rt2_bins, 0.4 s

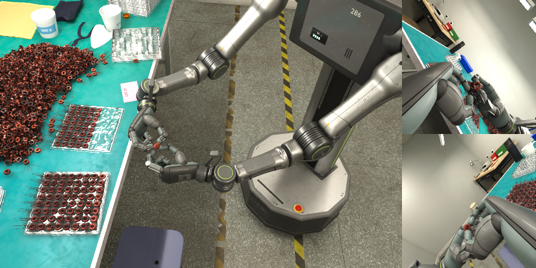R 800 -118 981, -1 99 -14, 100 1 0, 8, tips 20 36 128, 22 71 130, 7 53 77, -12 50 68, -26 49 62. L 797 -136 953, 3 -100 5, -100 -3 0, 5, tips 21 -38 127, 22 -70 128, 7 -52 80, -12 -48 72, -25 -48 65. Camera 1138 494 1875, -42 -49 -77, -78 63 2

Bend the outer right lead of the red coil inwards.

0 128 128 128 128 128 128 255 128 128 128 128 128 128 128 128 128 128 128 128 128 128 128 128 128 128 128 128 128 248 128 128 128 128 129 128 128 128 128 128 127 127 127 128 128
